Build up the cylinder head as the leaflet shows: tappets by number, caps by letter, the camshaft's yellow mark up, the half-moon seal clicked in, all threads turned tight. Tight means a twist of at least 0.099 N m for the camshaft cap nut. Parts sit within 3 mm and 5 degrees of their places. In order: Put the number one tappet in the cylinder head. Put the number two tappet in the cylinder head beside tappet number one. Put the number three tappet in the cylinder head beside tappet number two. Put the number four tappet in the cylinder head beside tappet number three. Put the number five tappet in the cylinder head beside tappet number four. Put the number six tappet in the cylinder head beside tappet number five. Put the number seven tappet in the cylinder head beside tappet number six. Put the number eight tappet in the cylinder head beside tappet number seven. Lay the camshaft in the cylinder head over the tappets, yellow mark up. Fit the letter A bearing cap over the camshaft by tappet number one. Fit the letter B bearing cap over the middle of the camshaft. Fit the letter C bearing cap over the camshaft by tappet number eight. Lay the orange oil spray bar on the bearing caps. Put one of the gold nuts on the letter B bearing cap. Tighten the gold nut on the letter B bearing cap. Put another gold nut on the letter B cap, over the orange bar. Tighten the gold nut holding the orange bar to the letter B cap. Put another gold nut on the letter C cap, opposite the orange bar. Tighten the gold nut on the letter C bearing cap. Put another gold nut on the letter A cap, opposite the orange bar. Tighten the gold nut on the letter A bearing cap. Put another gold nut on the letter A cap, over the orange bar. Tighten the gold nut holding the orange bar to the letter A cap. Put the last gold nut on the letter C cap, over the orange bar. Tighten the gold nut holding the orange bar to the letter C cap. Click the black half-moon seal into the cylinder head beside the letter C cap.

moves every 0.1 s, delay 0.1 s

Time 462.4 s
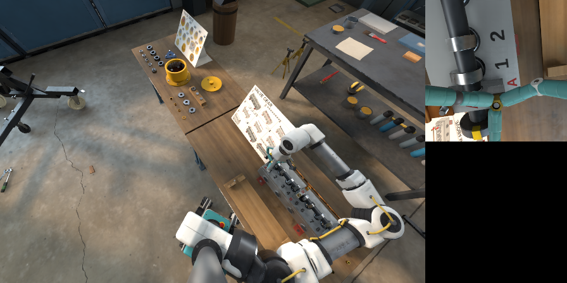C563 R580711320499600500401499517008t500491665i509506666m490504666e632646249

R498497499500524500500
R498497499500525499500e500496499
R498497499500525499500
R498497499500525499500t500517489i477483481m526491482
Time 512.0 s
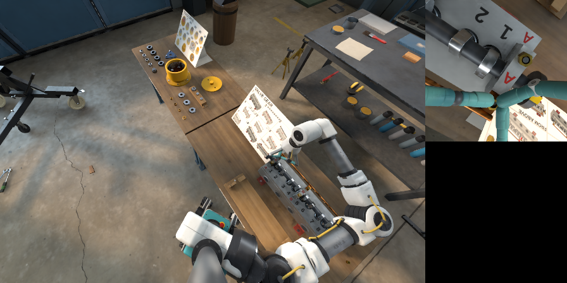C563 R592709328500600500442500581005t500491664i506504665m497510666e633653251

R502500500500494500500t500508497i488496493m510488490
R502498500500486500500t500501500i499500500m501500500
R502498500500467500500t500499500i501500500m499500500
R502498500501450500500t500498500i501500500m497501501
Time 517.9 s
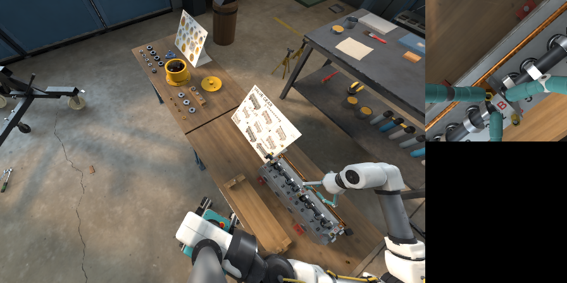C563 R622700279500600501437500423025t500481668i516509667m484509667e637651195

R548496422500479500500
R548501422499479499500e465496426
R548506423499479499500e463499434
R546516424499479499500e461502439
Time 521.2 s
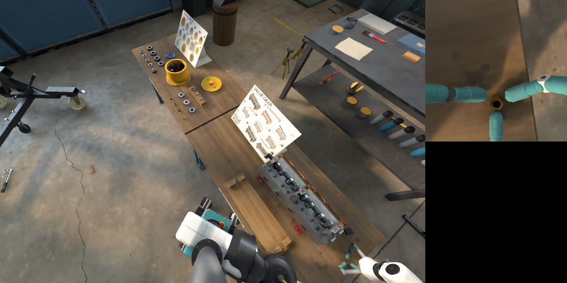C563 R670757202501600500482500402021t500483668i515509668m485508668e608652145

Rt500505500i495497500m505497500
Rt500505500
Rt500505500i496497500m504497500
Rt500501499i498499499m502499499
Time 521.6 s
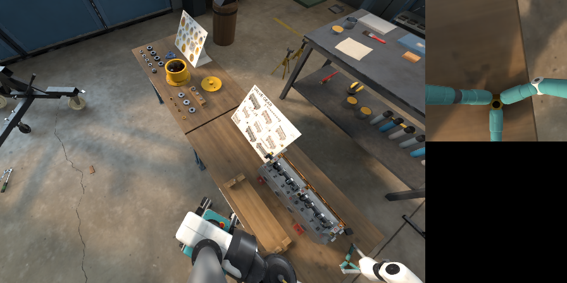C563 R670757202501600500482500402010t500489668i510506668m490506668e608652145

Rt500504497i495497496m505497496
R499499500t500507495i491495494m509495494
Rt500508495i491494494m509495494
R499491500
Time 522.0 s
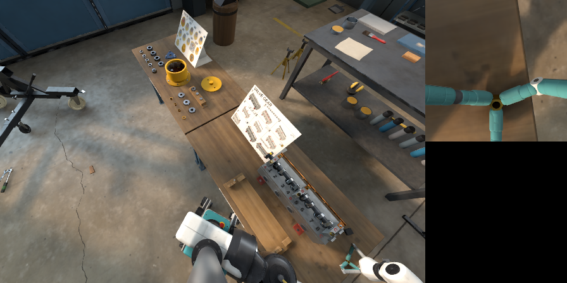C563 R670757202501600500482500402009t500490667i509506667m491505667e608652145

R498478501
R495461505500495500500
R489446514500486500500t500506497e495496495
R484438522500472500500e498497498
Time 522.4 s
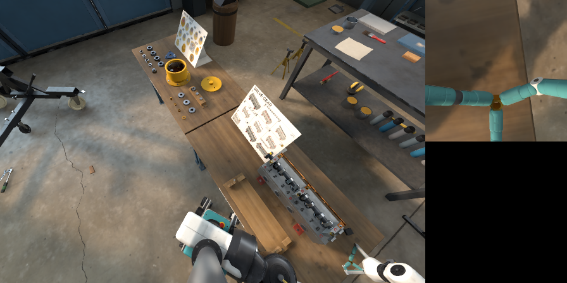C563 R670750203501600500485500401008t500490666i509506667m491506667e607651144

R481437529500457500500e501498501
R480441530499445500500e506498506
R480447529499439501500e509499509
R481451528499436501500e509499508
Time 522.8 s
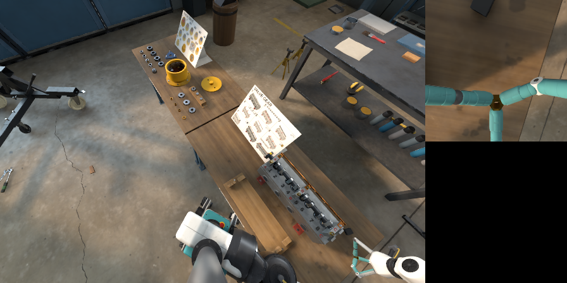C563 R664730212501600500532500405008t500490666i509506667m491505667e606650143

R481454526499436501500e510499509
R482456526500436500500e512500512
R481458527500436500500e513500513
R479459530500436501500e517501518
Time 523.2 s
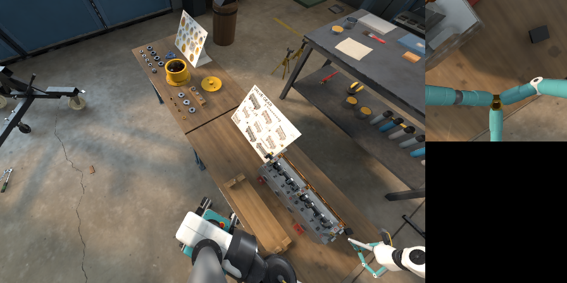C563 R660717219501600500582499442008t500490666i509506667m491505667e609650146

R477460533499436501500e519501520
R473465539499437501500e522499525
R468475547500438500500e524500529
R468490546500448500500e522500529
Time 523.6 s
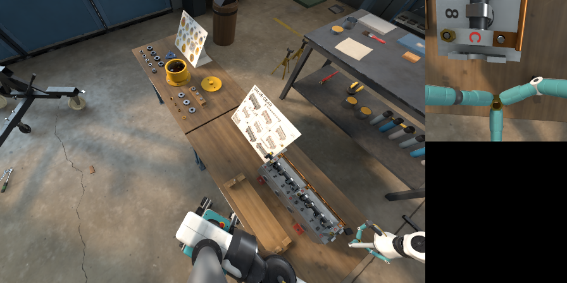C563 R653705230500600500599500510008t500490666i509506667m491506667e615650152

R474507538500464500500e516502521
R483515523500481500500
R491513511i491495494m509495495
hold
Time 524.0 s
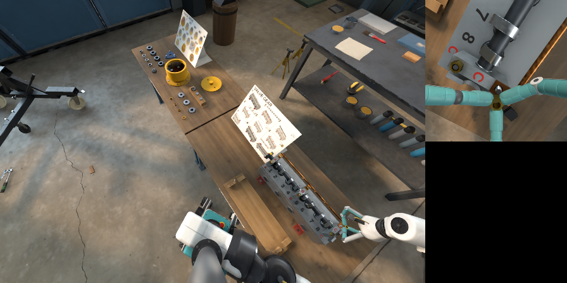C563 R644705243500600500583500556008t500490666i509506667m491506667e621650159

hold
hold
hold
R499501499
R499503499500500501500
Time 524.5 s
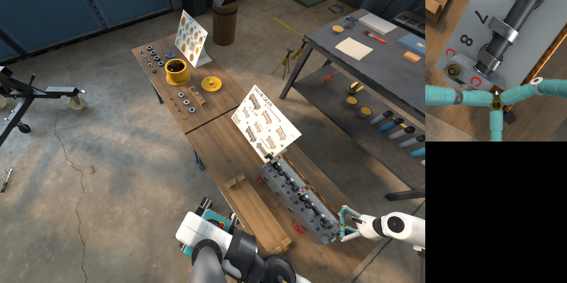C563 R644706244500600500582500557008t500490666i509506667m491505667e621650160

R499504499
R499504500
R499503500
R499503500500504499500
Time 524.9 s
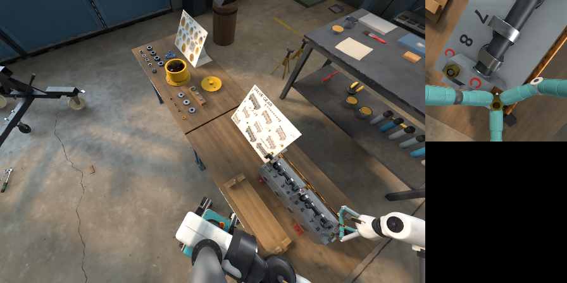C563 R644708244499600500582501557008t500490666i509506667m491505667e621650159

R499502500500523499500
R498500500500545499500
R498499499500563500500
R498499499500571500500e499502498
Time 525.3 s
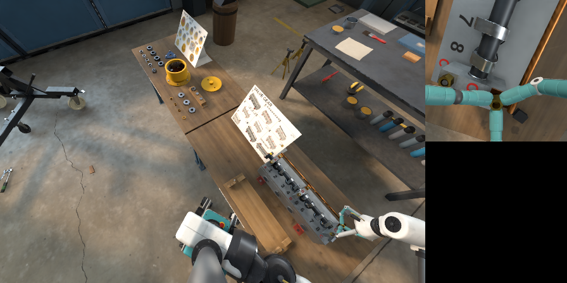C563 R644709244500600500595500531008t500490667i509506667m491505667e621650159

R498499499500574500500
R498499500500574500500
R498499500500574500500
R498499500500574500500
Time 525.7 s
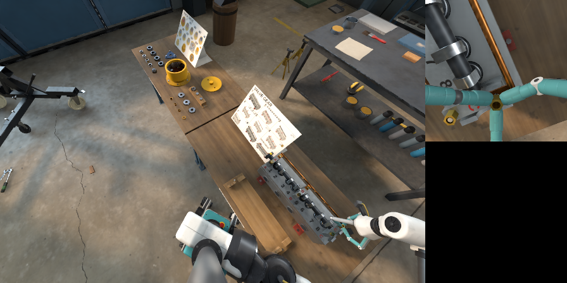C563 R644709244500600500588500452008t500490667i509506667m491506667e621650159

R499499499500574500500
R499499499500574500500e499500499
R498499499500574500500
R498499499500575500500
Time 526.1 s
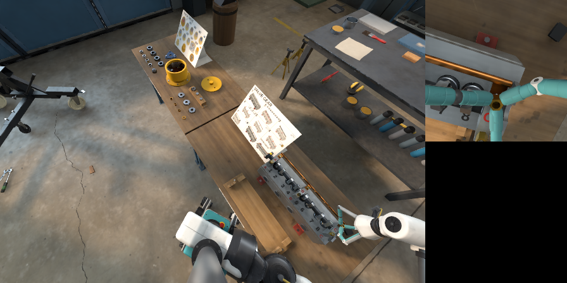C563 R644709244499600500524500403008t500490667i509506667m491505667e621649159

R498499499500575500500
R498499499499575500500e500501500
R498499499499574500500
R498499500499574500500
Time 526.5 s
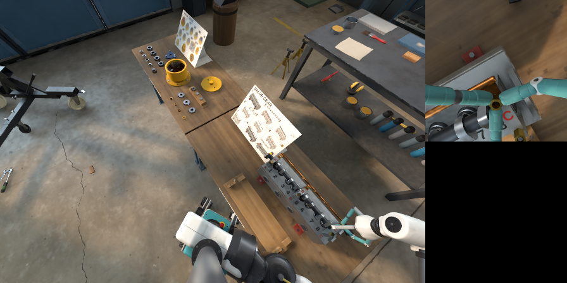C563 R644709244499600500443500418008t500490667i509505667m491505667e621649159

R498499499500574500500
R498499499500574499500e499501499
R498499499500574499500
R498499500499574500500
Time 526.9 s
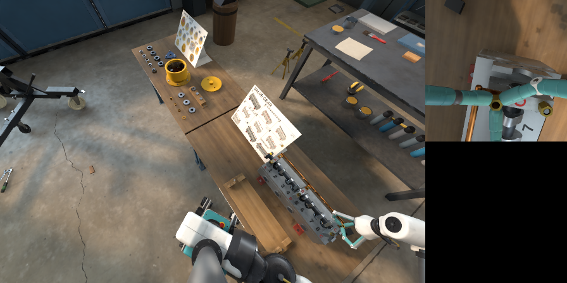C563 R644709244499600500401499486008t500490667i509505666m491505667e621649159

R498499499500574500500
R498499499500574500500
R498499499500574500500e499501499
R498499500499575500500
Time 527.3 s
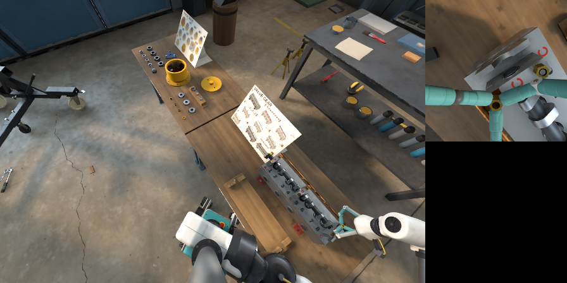C563 R644709244500600500423500564008t500490667i509506666m490505667e621649159

R498499500499575500500m510496495
R498499500499571500500
R498499499500551500500
hold
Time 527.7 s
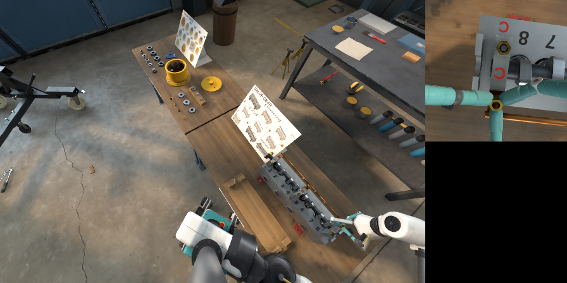C563 R644709244499600500494500600008t500490667i509506666m491505667e621649159

hold
R498499500500503499500
hold
hold
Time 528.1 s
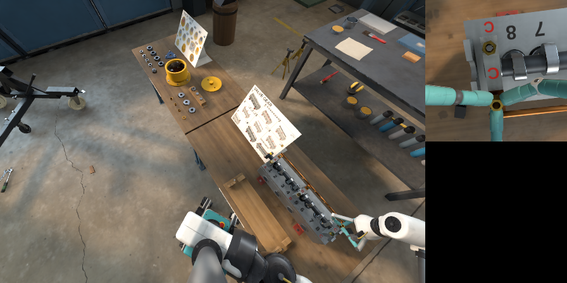C563 R644709244499600500510500600008t500490667i509506667m491506667e621649159

hold
R498498500500494500500t500503498i495498498m505498497
R498497500500486500500t500501500i499500500m501500500
R498496500500466500500t500499500i501500500m499500500e500502500
R499497500500447500500t500498500i502500500m499501500e500502500
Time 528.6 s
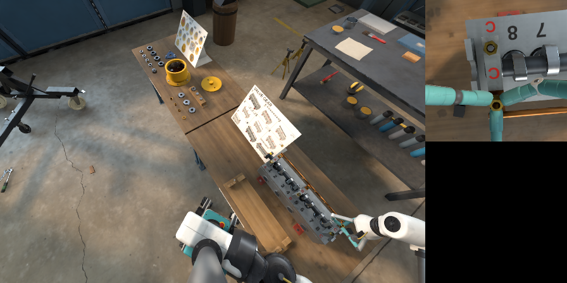C563 R644709244500600500505500600009t500490667i509506667m490506667e621649159

R499497500500432500500t500498499i502501499m499501499
R499498500501426500500t500497500i503501500m498502500
R498498499501424500500t500497500i503502500m497502500e499502499
R498499499501424500500i502501500m498502500
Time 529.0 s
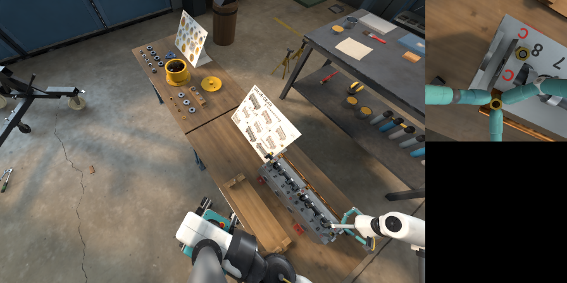C563 R644709244499600500443500582015t500486667i512507667m488507667e621649159

R498499499500424500500m499501500
R499499500500424499500t500499500i501500500
R499498500500424499500
R499498500501424500500e499501498
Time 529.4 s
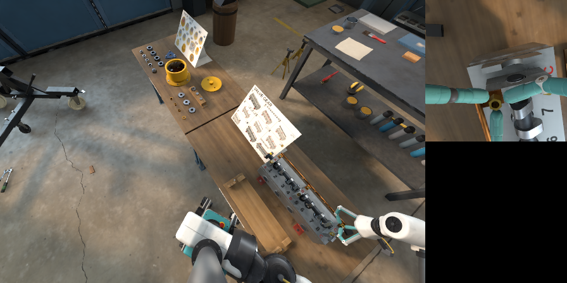C563 R644709244499600500401499511019t500484667i514508667m486509667e621649159

R498498500501423500500
R498499500501423500500
R498499500500423500500
R499499499500424500500e500502500
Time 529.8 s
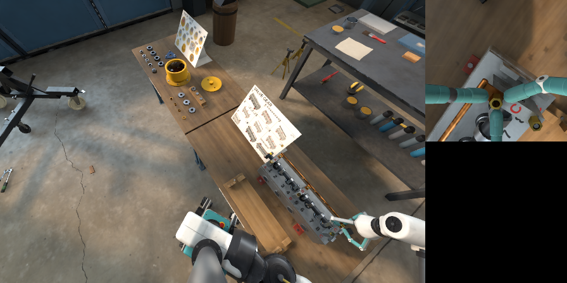C563 R644709244499600500427500432020t500484667i514508667m486509667e621649159

R499498499500424500500
R499498500501424500500
R498498500501424500500
R498498500501424500500e499502498
